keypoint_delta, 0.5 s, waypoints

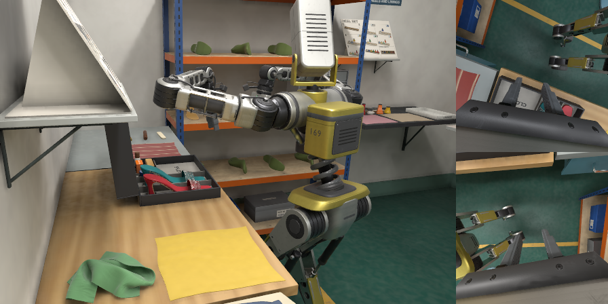R 132 347 1548, -19 98 -10, -48 0 88, 41. L -50 347 1450, 19 98 10, 47 0 -88, 41. Base. Camera 531, 1 30 95, 100 -2 0

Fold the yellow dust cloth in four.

R500500499500499500500499500 L500499498500501501500501501 B424495588
